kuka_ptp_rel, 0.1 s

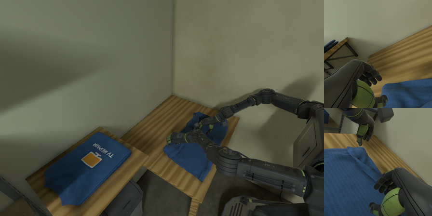R joints 74 41 -94 93 47 -38 51, 574 -112 904, 8 15 -99, 92 37 13, 31, tips 15 24 124, 21 70 125, 4 70 125, -13 70 121, -28 72 109. L joints 83 12 -115 58 34 -47 103, 714 88 905, 32 -5 -95, -92 -25 -30, 34, tips 15 -22 124, 21 -71 125, 4 -71 126, -13 -72 122, -27 -74 109. Torso joints 471. Base. Camera 359 714 1745, 46 -65 -60, -83 -56 -2

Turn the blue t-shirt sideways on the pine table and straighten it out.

R: PTP_REL {A1 -0.07, A2 -0.47, A3 0.13, A4 -2.16, A5 0.25, A6 -0.48, A7 0.03}
L: PTP_REL {A1 0.08, A2 0.48, A3 -0.08, A4 -0.39, A5 2.38, A6 1.38, A7 -3.05}
L: GRIP(34.0)
